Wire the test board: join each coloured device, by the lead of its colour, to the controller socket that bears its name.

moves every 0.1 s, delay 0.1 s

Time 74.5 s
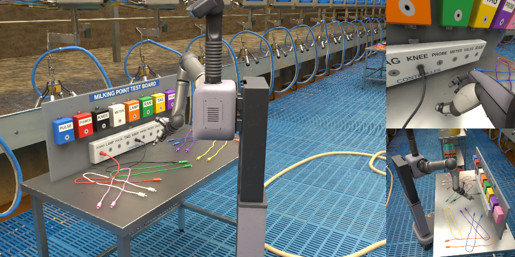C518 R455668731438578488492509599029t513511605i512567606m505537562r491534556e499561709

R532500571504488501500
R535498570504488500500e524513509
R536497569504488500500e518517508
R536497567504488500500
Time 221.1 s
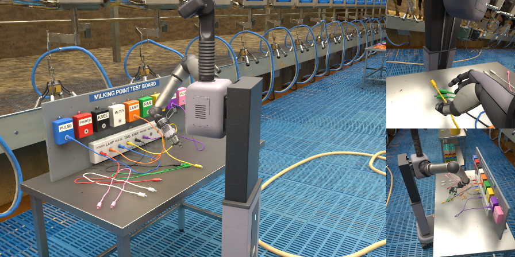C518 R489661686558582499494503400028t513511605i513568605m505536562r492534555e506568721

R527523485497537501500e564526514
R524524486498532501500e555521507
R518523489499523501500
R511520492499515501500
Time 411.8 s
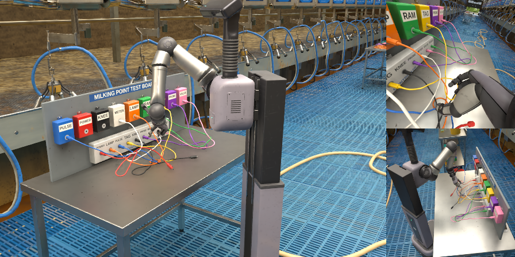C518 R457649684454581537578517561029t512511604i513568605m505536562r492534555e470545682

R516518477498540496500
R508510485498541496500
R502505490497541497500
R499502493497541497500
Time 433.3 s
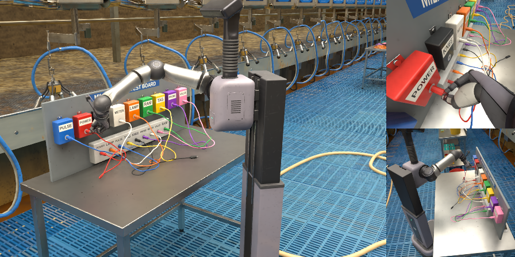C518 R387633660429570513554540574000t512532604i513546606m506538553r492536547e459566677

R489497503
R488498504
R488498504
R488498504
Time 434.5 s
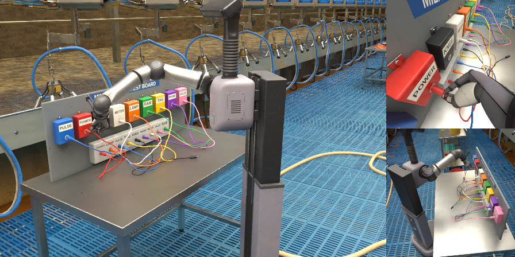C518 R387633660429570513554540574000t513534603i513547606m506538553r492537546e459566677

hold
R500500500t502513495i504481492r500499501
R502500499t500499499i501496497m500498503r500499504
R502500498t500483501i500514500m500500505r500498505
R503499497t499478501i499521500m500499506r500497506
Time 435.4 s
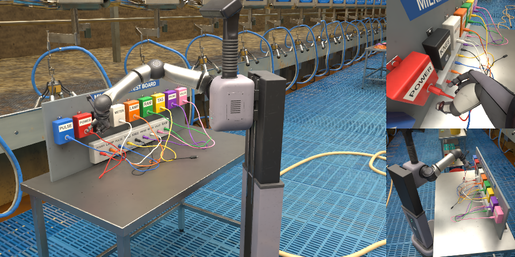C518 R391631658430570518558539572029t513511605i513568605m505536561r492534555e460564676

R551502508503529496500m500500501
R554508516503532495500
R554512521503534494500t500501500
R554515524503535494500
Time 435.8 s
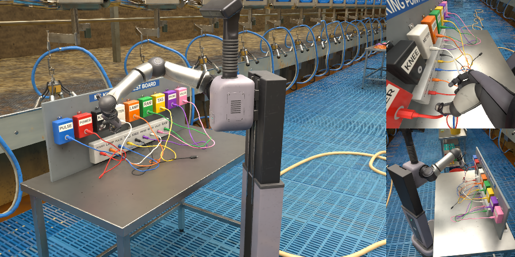C518 R409632662444572542581534549029t513510605i513568605m505536562r492534556e460563678

R553516525502535493500
R553516525501535493500
R552516525500535493500
R552516526500535493500
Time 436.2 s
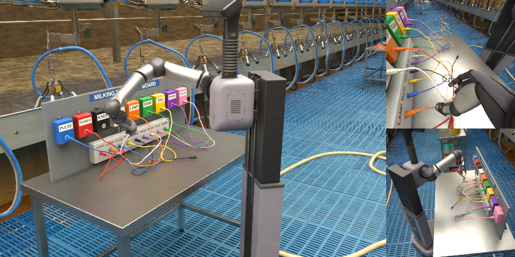C518 R429638672473574562596526511028t513511605i513568605m505536562r492534556e461565688

R552516526499535493500
R552516526498535494500
R552517526498535494500
R552518527497535494500
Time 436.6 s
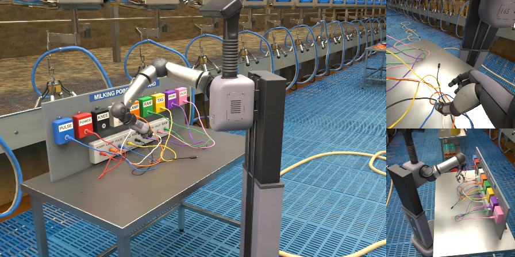C518 R451645683511576564591518464028t513511605i513568605m505536562r492534556e465567704

R552518527496534494500
R551518527496534495500
R552518527496534496500
R552518528495534496500e560525560
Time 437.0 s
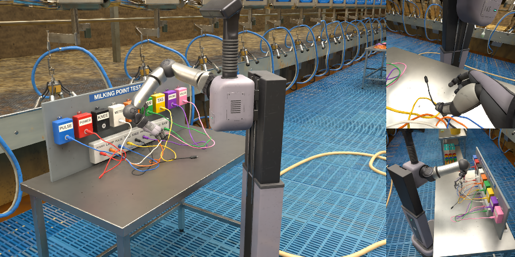C518 R468651691537577552572511432028t513511605i513568605m505536562r492534556e478572724

R551520527495533497500
R548522526495531497500
R539531519496525498500e562538531
R528540511496519499500e529522513
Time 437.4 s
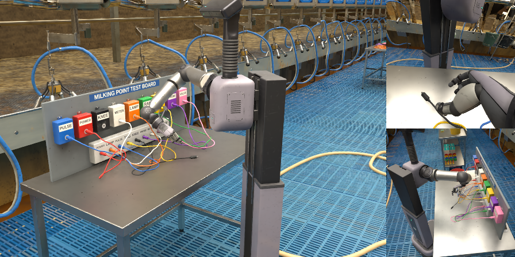C518 R486659701557578527540504408028t513511605i513568605m505536562r492534556e504585741

R518540506498512499500e501504499
R511532504499508500500
R506520502500505500500
hold
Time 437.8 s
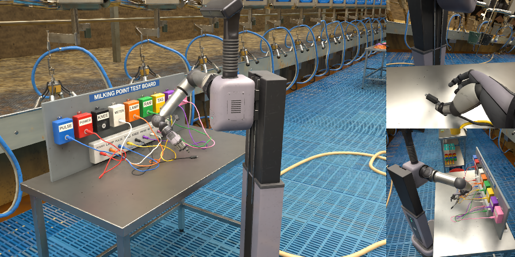C518 R493672703561578516524500403028t513511605i513568605m505536562r492534556e503586741

hold
hold
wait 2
R499499499
hold
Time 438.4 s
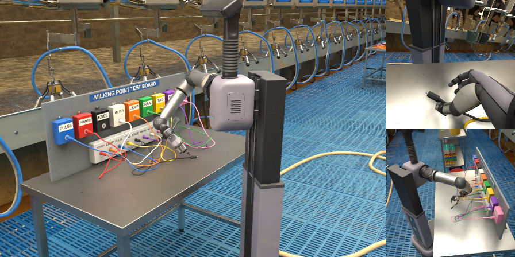C518 R493673703561578515524500403028t513511605i513568605m505536562r492534556e503586741

hold
hold
R505506501t500502500i500497500
R510512502499501500500t500505500i500495500
R515517504499502500500
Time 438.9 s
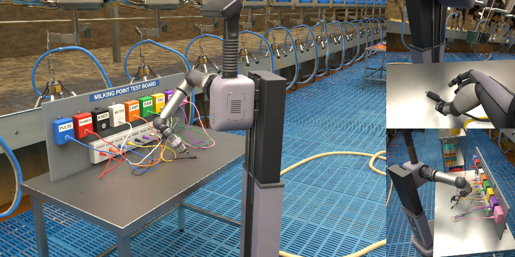C518 R494675703561578515523500403026t513513605i513566605m505536562r492534556e502586741

R516518504t500505500i500495500
R514516503500502500500t500504500i500496500
R511512502t500504500i500496500
R506507501t500504500i500496500
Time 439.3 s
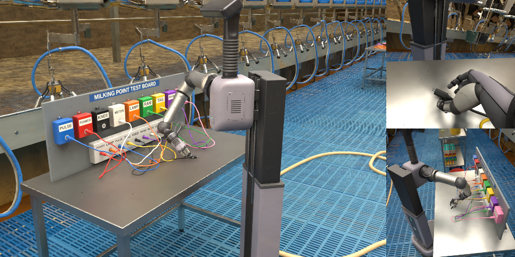C518 R499680705562578513521499402019t513517605i513561605m505536562r492534556e501588740

Rt500504500i500496500
Rt498504500
R501502501500500500500t498505500i500496500
Rt498505500
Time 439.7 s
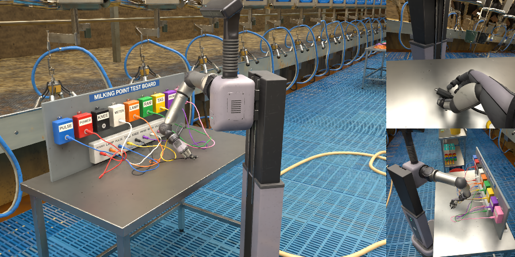C518 R500681704562578512521499402015t515520605i513559605m505536562r492534556e501588740

Rt498506500i500496500
Rt497506499i499495500
R502501500t497507499
R501498501t498506500i500494500
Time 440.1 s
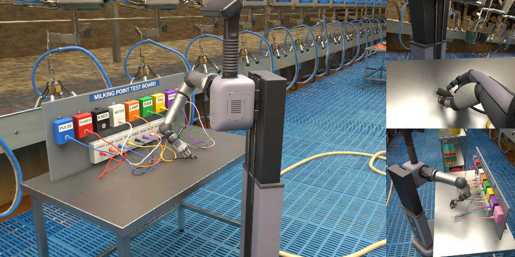C518 R500681704562578512521499402009t514526605i513558606m505536562r492534556e501588740

R501494501i500493500
R501487500t499504500i500493500
R501481498t500506498i501493498e545520511
R501478497t502516493i503485494m500500498r500500498
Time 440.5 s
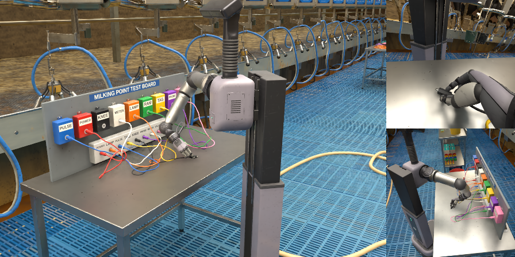C518 R500677705562578512521499402003t513529605i513552606m505536562r492534556e511591743

R501478499t503524488i504477489m500500497
R500485500t503525488i504477489r500500497
R500492500t503525489i503476489m500500497
Rm500500497r500500498
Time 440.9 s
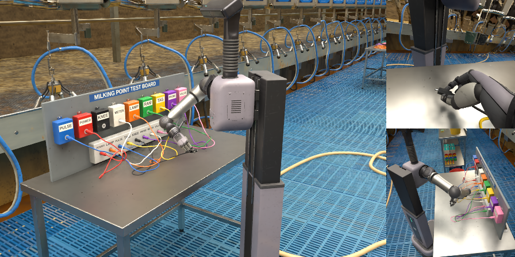C518 R500672705561578512521499402001t512531604i514552606m505536560r492534553e521597744

Rr500500498
Rt505525489m500500497r500500498
R499498499
R497490498500496500500m500500498r500500498
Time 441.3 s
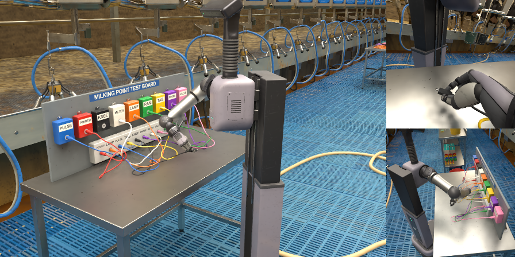C518 R500672705562578513521499402001t513531604i513552605m505537556r492534551e521597744

R492480495501490500500m500500498r500500498
R482469491502482501500
R471462487502476501500m500501498r500501498
R462459483502471502500
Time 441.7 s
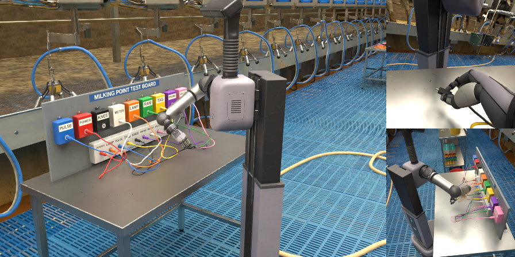C518 R496664703558578522535501406001t513531604i513552605m505537554r492534549e512591744

R457458481503468502500
R455458479503467502500
R454459479502466502500
R454462479502466502500
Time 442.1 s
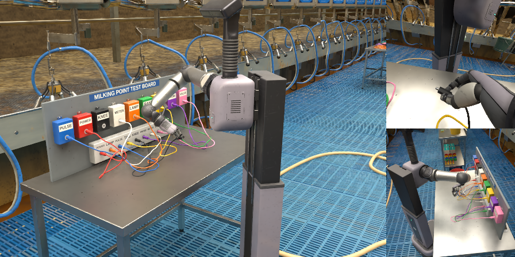C518 R480649698543578545568505427002t514531604i513552605m505538553r492535547e488574732

R453465479501465503500
R453469479501465503500
R452472479501464504500
R451477480501464504500e475477452
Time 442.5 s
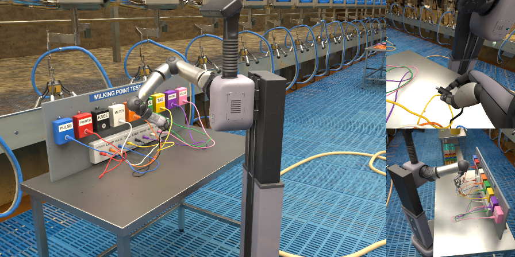C518 R462637692517578560593508463001t514531604i513552605m505538553r492535547e474565716

R451481480500463504500e480473448
R450487480500463504500e484479452
R450491481499462504500e488487461
R450496482499462504500
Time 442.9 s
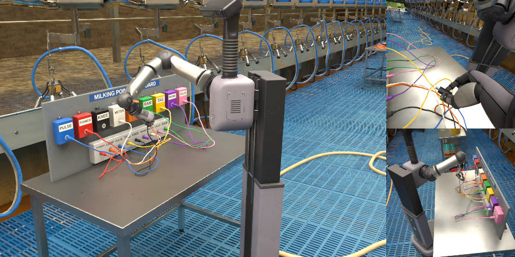C518 R443631685485578560599513508001t514531604i513552605m505538553r492535547e467557699

R449499484498462504500
R447501485498463503500
R446502488498464503500
R447503495498467503500
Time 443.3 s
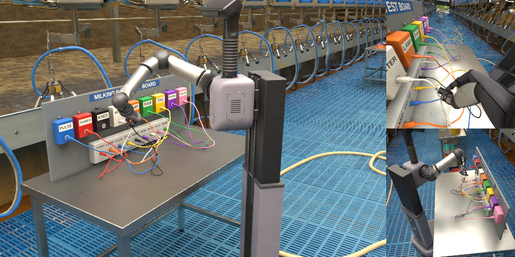C518 R420631678454578542581518556001t513531604i513552605m505538553r492535547e464557691

R451504502498472502500
R461503508498480502500
R473503511499488501500
R486501509
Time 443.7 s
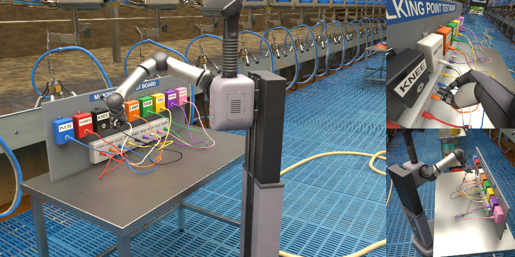C518 R404633680443578526563520575001t513531604i513552605m505538553r492535547e463559691

R495500504
hold
hold
hold
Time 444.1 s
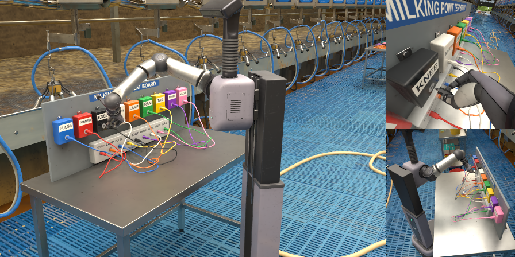C518 R403633681443578525561520576001t513531604i513552605m505538553r492535547e463560691

hold
hold
R502499499
hold
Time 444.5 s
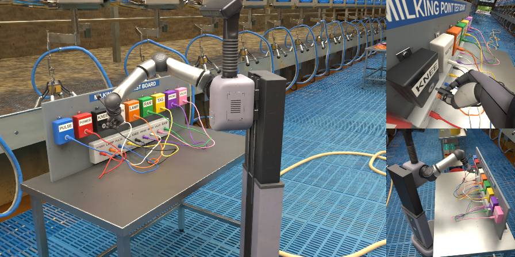C518 R403633681443578525561520576001t513531604i513552605m505538553r492535547e463560691

hold
hold
R498499501
R496499502
R495499503
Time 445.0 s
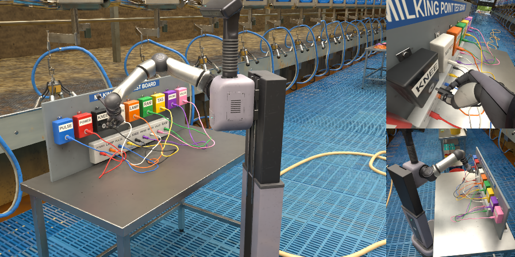C518 R402633681443578525562520576001t513531604i513552605m505538553r492535547e463560691

R495499503
R496499502
R497499501
R497499501
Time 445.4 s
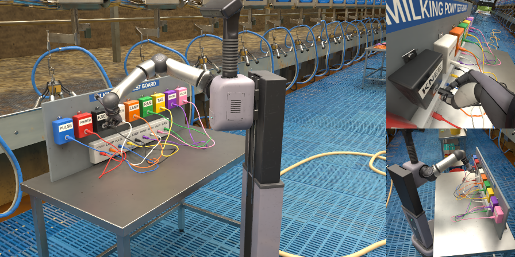C518 R400633682443578525561520576001t513531604i513552605m505538553r492535547e463561691

R497499501
R497499501t506525488r500501499
hold
hold
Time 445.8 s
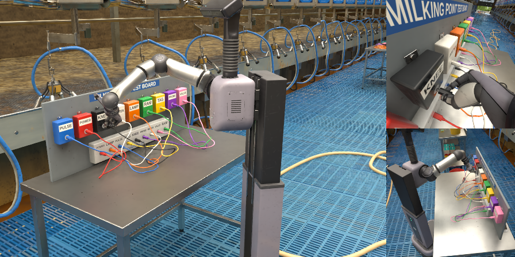C518 R400633682443578525562520576001t513531604i513552605m505538553r492536547e463561691

R496499501t506526487i505474488
R494499502t506528486i505473487
R492499503i506472486
R490499503
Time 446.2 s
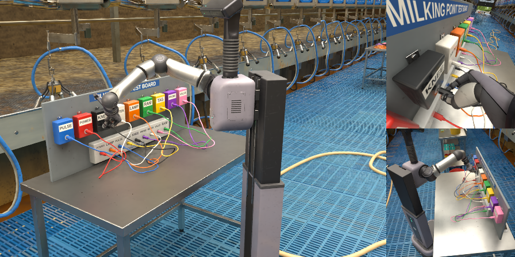C518 R399632683443578525562520576001t513531604i513552606m505538553r492536547e463561691

R490499503
R490499503
R491500504
hold
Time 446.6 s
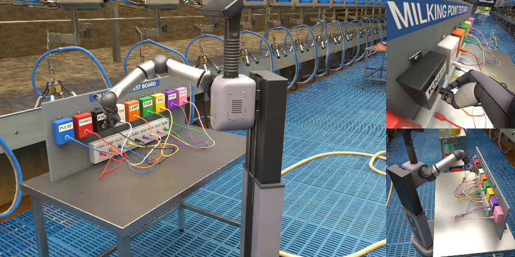C518 R398632683444579525562520576000t512533604i513554606m505538553r492536547e462562690

R496501502t504526487i506470485
R499502501
hold
hold
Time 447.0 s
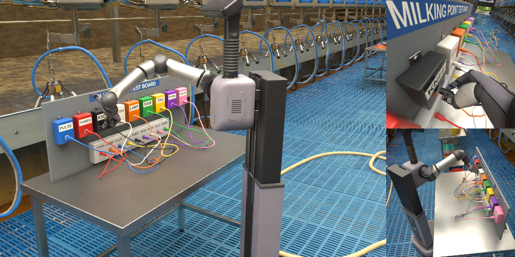C518 R399632683443578525562520576000t510533603i513553606m505538553r492536546e463561691

hold
hold
R496499500
R493499501
R491499502
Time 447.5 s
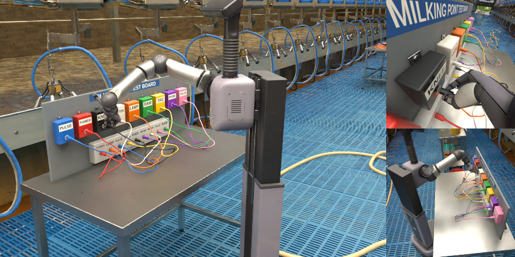C518 R399632683443578525562520576000t510533603i513553606m505538553r492536547e462562690

R490499503t507525487
R490499503
hold
hold
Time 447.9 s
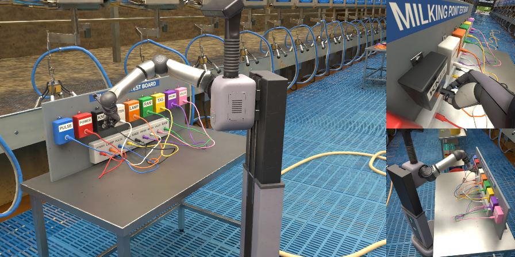C518 R398632683444579525562520576000t509534603i512555606m505538553r492536546e462562690

R495501501
R497502500
R498502500t509523488
R497501500
hold
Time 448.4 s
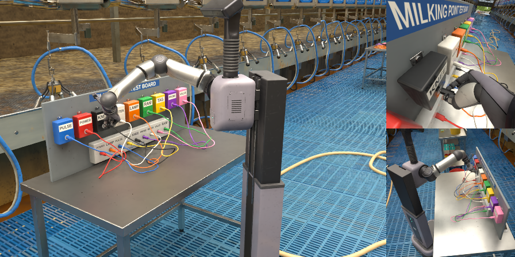C518 R398632683443578525562520576000t510534603i513554606m505538553r492536546e462562690

hold
R498500499t504513495i502483495
R499500498t499500500i500499500
R500500497t500499500i500501500
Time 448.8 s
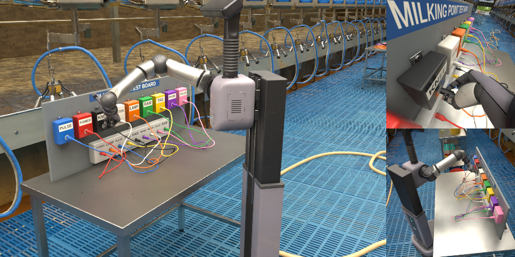C518 R398632683443578525562520576001t510533603i512555606m505538553r492536546e462562690

R502500497t500497500i500502500
R507500496500498500500t501497500i500503500
R512501495500497500500
R515502495500496500500i500501499
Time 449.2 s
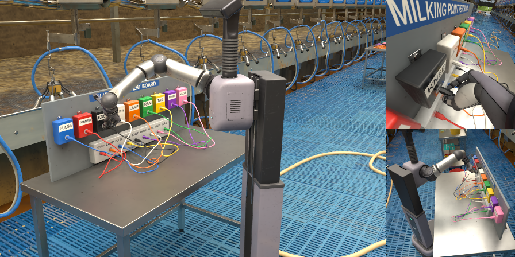C518 R400633682443578524560520577006t510530603i512559606m505538553r492536546e463561691

R515502496500496500500t501496500i500497499m500499504r500499504
R511501498t502495501m500500505r500498505
Rm500500505r500498505
Ri500498500r500499504
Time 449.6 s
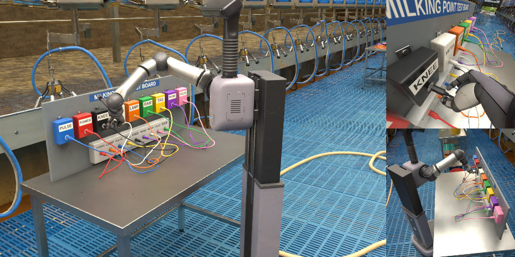C518 R404634681442578522557521579009t511526604i512557605m505537557r492534551e464559693

Rt501498500m500501503r500500504
Rm500500502r500500503
Rt501503500i501495500m500499504r500500502
R501499498i501494500m500499503
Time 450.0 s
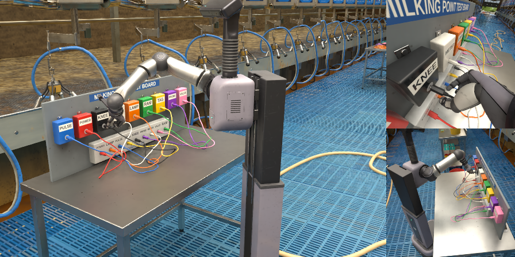C518 R404634681442578522558520579009t512525604i513555606m505537560r492534555e464559693

hold
Rt500503500i500494500
Rt500503500i500495500
Rt500503500i501494500
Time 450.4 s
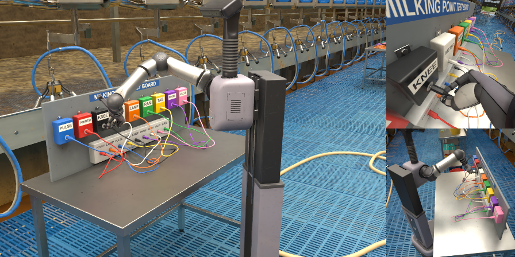C518 R404634681442578522558520579001t513529604i513548606m505536562r492534555e464559693

Rt500503500i500499499
Rt500501500i501496499
Rt500505498i501492497m500500498r500500499
Rm500500497r500500497
